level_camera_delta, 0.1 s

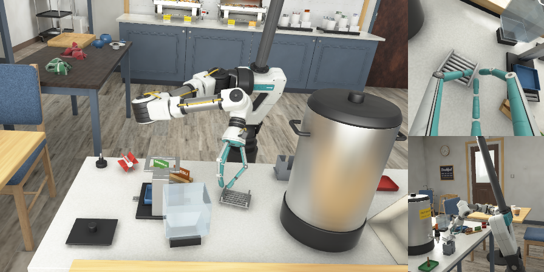R 121 649 940, -16 79 -59, -97 0 26, 18, tips 0 -15 199, 13 7 199, -13 8 199. Base. Camera 700, 3 45 89, 100 -8 0

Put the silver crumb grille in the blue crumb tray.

R499515497500500500501t500500500i500500500m500500500 B500500500
